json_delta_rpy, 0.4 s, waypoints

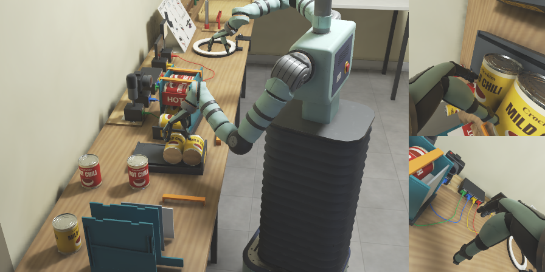R 528 -205 272, 0 0 -100, 100 0 0, 81, tips 13 -10 103, 18 89 104, 3 90 105. L 441 310 113, -31 45 -83, -91 -38 14, 77, tips 13 7 104, 17 -82 106, 4 -84 106. Base. Camera -468 1732 1177, 41 -74 -53, -88 -48 -1

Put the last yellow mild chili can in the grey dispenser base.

{"right": {"position": {"x": -0.3, "y": 0.2, "z": 0.2}}, "left": {"position": {"x": 0.7, "y": 1.3, "z": 15.6}, "rotation": {"roll": 0.0, "pitch": 0.1, "yaw": 0.0}, "grip": 0.95, "thumb": {"thumb_x": 0.3, "thumb_y": -0.3, "thumb_z": 0.6}, "index": {"index_x": 0.4, "index_y": -1.4, "index_z": -0.6}, "middle": {"middle_x": 0.0, "middle_y": -0.3, "middle_z": 0.0}}, "base": {"forward": -0.2, "left": -0.1, "turn_left": 0.0}}
